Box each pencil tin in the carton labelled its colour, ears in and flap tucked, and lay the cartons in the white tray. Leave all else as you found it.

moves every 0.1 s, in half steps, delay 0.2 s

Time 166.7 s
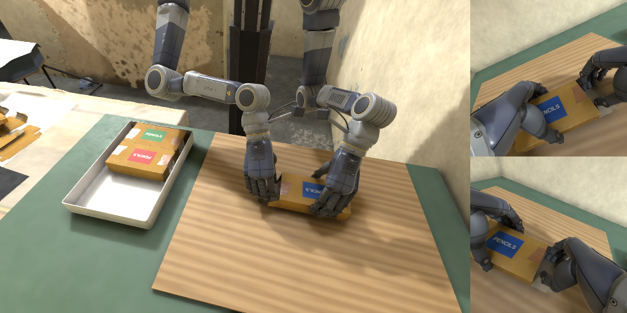C548 R529627339535594497481504402033t515525624i521573625m504574625r487576621l472578609e450592408 L554625334472595511521495598086t514505625i521404625m505403625r487403622l472399604e568610421

R456498493500500498500
R457498485e475498503
R471498471e487486491
R488498460e502482480
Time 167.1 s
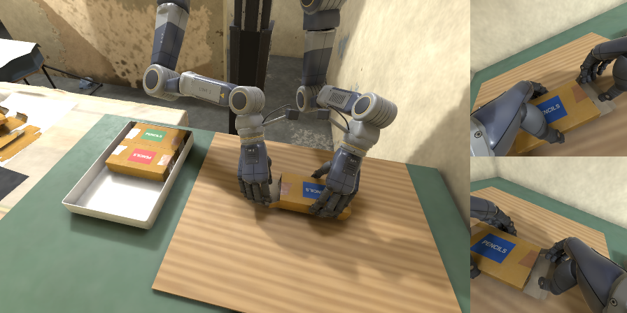C548 R523627337535594497481504402041t515519624i521575626m504575625r488576621l472578609e446593410 L554625334472595511521495598086t516505625i521404625m504403625r487403622l472397603e568610421

R511500469e517484478
R526502487e522488482
R525498511e515496496
R517496532e503508506
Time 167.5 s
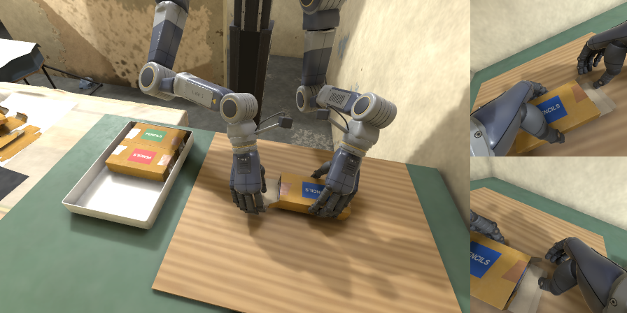C548 R521627329536593497481504402041t515518624i521575626m504575625r488576621l472578609e446590406 L554625334472595511521495598086t516505625i521404625m504403625r487403622l472397603e568610421

R514498540e501512512
R512498538e501510512
R517498532
R518500522
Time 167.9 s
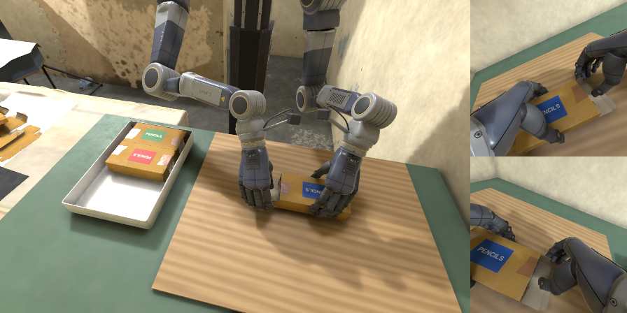C548 R526627335536593497481504402042t515518624i521575626m504575625r488576621l472578609e448591408 L554624334472595511521495598086t516505625i521404625m504403625r487403622l472397603e568610421

R511500513
R499496506 L498496502
R481488510500500504500 L498490502
R464478518501500510500 L498480502
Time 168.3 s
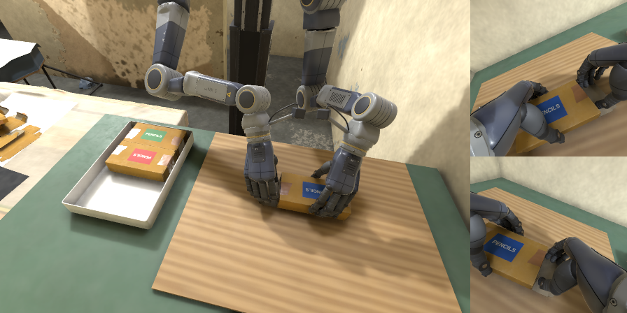C548 R529627339536593497481504402042t515518624i521575626m504575625r488576621l472578609e449592408 L554625334472595511521495598086t516505625i521404625m504403625r487403622l472397603e568610421

R453464525502498514500 L500468502
R447452528504498517500 L500456502t499485502i500512502m500503501l500501500
R457458523504500521500 L500444502
R474470517506500523500e499472472 L500440502e522488468
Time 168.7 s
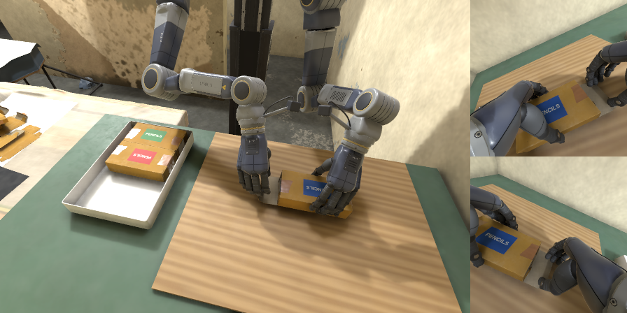C548 R522622342529596498481503402042t515518624i521575626m504575625r488576621l472578609e446592409 L554621334472595511520495598086t516505625i521404625m504403625r487403622l472397603e569609420

R491478509506498523500 L500440502t500485502l500498499
R500480504504498519500 L500442502l501507504
R502476502503500510500 L498450502
R500470504 L498462502l500498499
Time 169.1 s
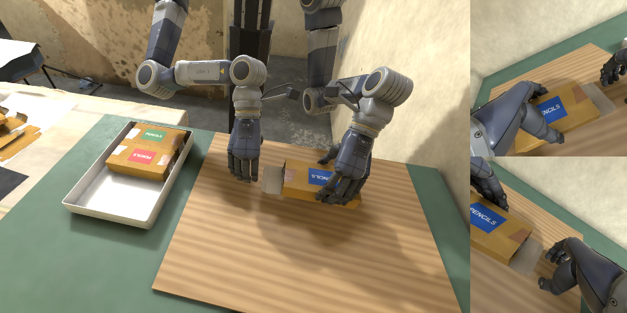C548 R515615345514599501481503402042t515518624i521575626m504575625r488576621l472578609e445587404 L554609334472595511520495598086t515505625i521404626m504403626r487403622l472398603e573607413

R498478504 L498478502l500499500
hold
Ll500501500
hold
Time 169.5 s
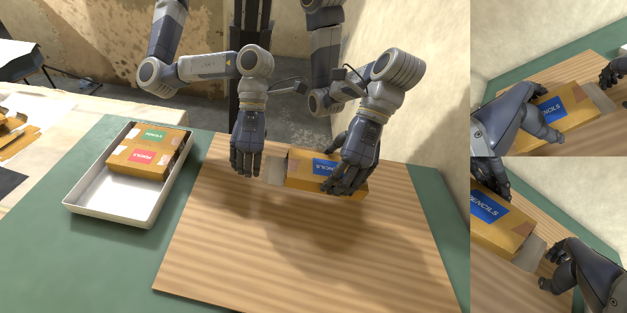C548 R515610346509600502481504402042t515518624i521575626m504575625r488576621l472578609e447584401 L554601333472595511520495598086t515505625i521404626m504403626r487403622l472400605e575604408

Li499512501l500498499
Ll500505503
hold
Ll500498499
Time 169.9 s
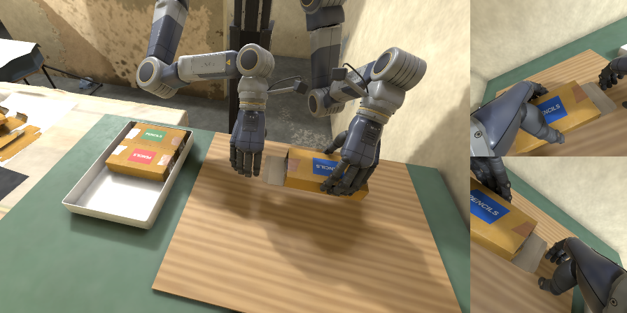C548 R515610346509600502481504402042t515518624i521575626m504575625r488576621l472578609e447584401 L554601333472595511521495598086t515505625i521404626m504403626r487403622l472400604e575604408

Lm500503500l500499499
hold
R500498502 Li500511501l500498499
R504494500 Ll500504502
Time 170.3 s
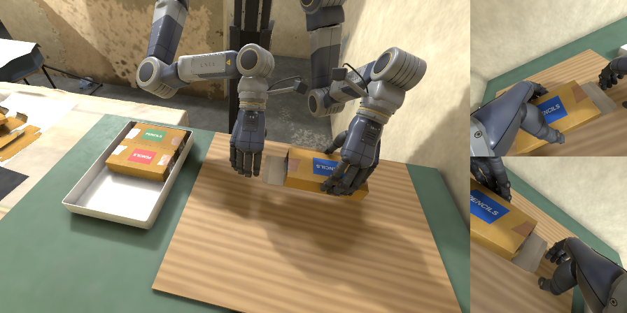C548 R515610346509600502481504402042t515518624i521575626m504575625r488576621l472578609e447584401 L554601333472595511521495598086t515505625i521404626m504403626r487403622l472401605e575604408

R508490501500502498500
R510492501 Ll500498499
R508496501 Li500512501l500501501
R506498501 Ll500497499
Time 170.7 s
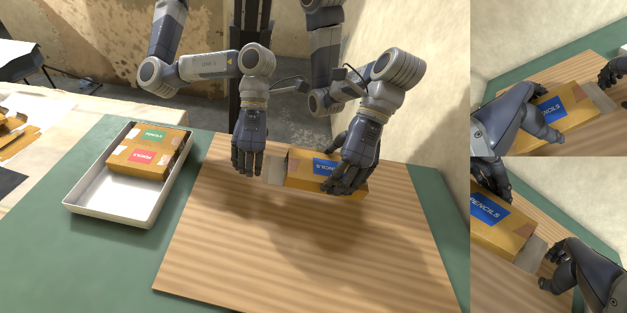C548 R517609345510599502480504402042t515518624i521575626m504575625r488576621l472578609e449583400 L554601333472595511521495598086t516505625i521404626m504403626r487404622l472404606e575604408

R508498501
R508498501 Ll500499500
R508498501
R508500499
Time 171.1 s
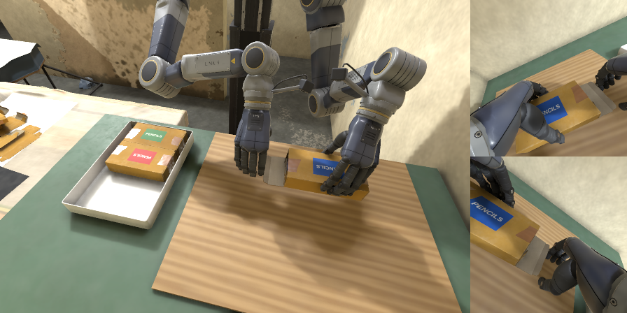C548 R518609345510599502480504402042t515518624i521575626m504575625r488576621l472578609e450583400 L554601333472595511520495598086t515505625i521404626m504403626r487403622l472401605e575604408

R506500501
R504498502 Li500511501l500499499
R500498502
Ll500497499
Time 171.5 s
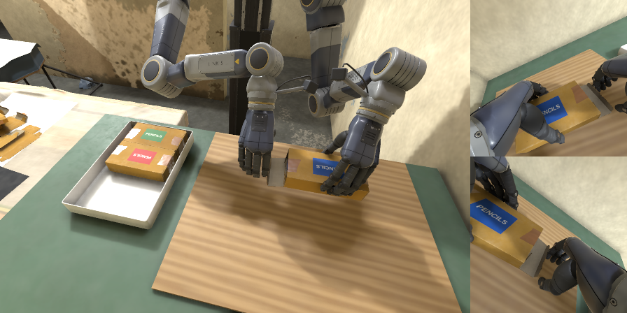C548 R520609345510599502480504402042t515518624i521575626m504575625r488576621l472578609e451582399 L554601333472595511521495598086t515505625i521404626m504403626r487403622l472401605e575604408

Ll500505503
hold
Ll500498499
Lr500503500l500501500
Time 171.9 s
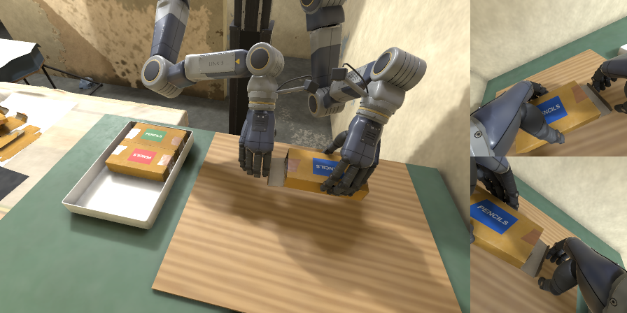C548 R520609344510599502480504402042t515518624i521575626m504575625r488576621l472578609e452582399 L554601333472595511521495598086t515505625i521404626m504403626r487403622l472400604e575604408

hold
Lt499485502l500499500
Ll500502501
hold
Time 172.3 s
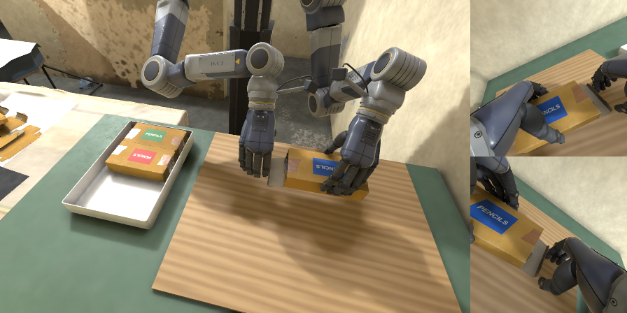C548 R520609344510599502480504402042t515518624i521575626m504575625r488576621l472578609e452582399 L554601333472595511521495598086t516505625i521404626m504403626r487404621l473403606e575604408

R500498502 Ll500497499
R502498502
hold
R500498502
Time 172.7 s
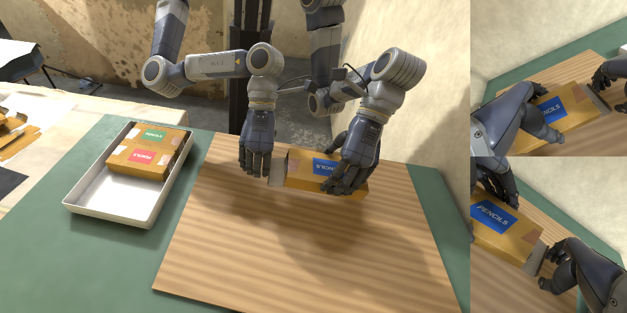C548 R521609344510599502480504402042t515518624i521575626m504575625r488576621l472578609e452582399 L554601333472595511521495598086t515505625i521404626m504403626r487404621l472401605e575604408

hold
R498500502500500498500
R494504503497502488500
R491510505495502475500
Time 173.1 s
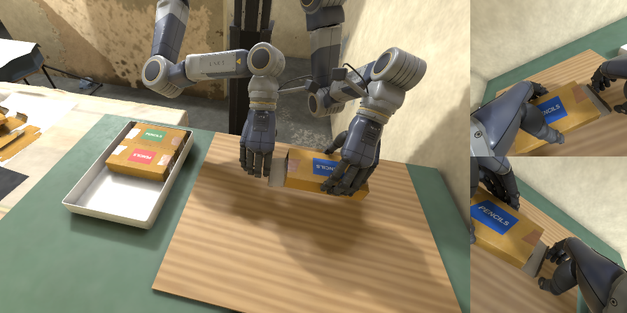C548 R521609344510599502480504402042t515518624i521575626m504575625r488576621l472578609e452582399 L554601333472595511521495598086t515505625i521404626m504403626r487404621l472399604e575604408

R489512505493502469500
R487512505494502467500e461540546
R489512505494500467500e464538550
R494512503494500467500e472540555
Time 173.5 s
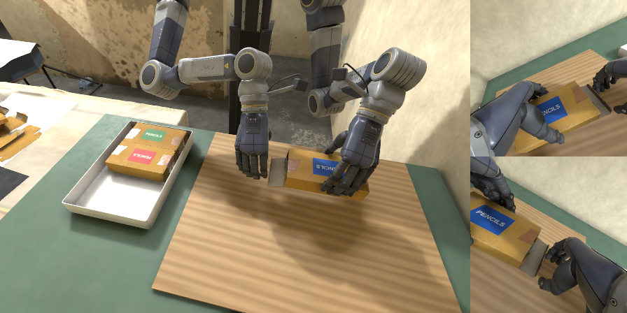C548 R520611345525597499480505402042t515518624i521575626m504575625r488576621l472578609e447588405 L554601333472595511521495598086t515505625i521404626m504403626r487404621l472399604e575604408

R496512504492502467500e480540558
R498512504492502467500
R500510504494502465500
R504508502494502465500
